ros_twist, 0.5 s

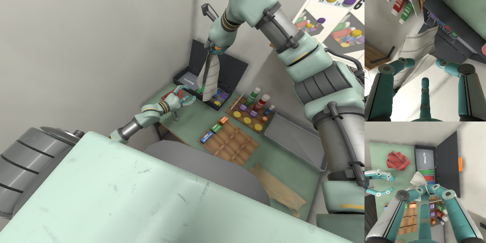R 615 107 1219, 44 30 -85, 64 -76 6, 0, tips 0 -6 147, 9 6 149, -6 2 149. L 529 166 1008, 87 -46 -16, 5 41 -91, 50, tips 0 33 147, 28 -17 147, -28 -16 146. Base. Head 22 60. Camera 88 27 1526, 46 19 -87, 38 -93 0

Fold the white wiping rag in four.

right_twist: {linear: {x: 0.004, y: 0.012, z: -0.001}, angular: {x: 0.14, y: 0.11, z: -0.26}}
right_gripper: {position: 0.047}
right_thumb: {thumb_x: 0.000, thumb_y: 0.000, thumb_z: 0.000}
right_index: {index_x: 0.000, index_y: 0.000, index_z: 0.000}
right_middle: {middle_x: 0.000, middle_y: 0.000, middle_z: 0.000}
left_twist: {linear: {x: 0.035, y: -0.008, z: -0.008}, angular: {x: 0.11, y: -0.18, z: 0.36}}
left_gripper: {position: 0.050}
left_thumb: {thumb_x: 0.000, thumb_y: 0.000, thumb_z: 0.000}
left_index: {index_x: 0.000, index_y: 0.000, index_z: 0.000}
left_middle: {middle_x: 0.000, middle_y: 0.000, middle_z: 0.000}
cmd_vel: {linear: {x: 0.000, y: 0.000}, angular: {z: 0.000}}
head: {pan: 0.00, tilt: 0.00}
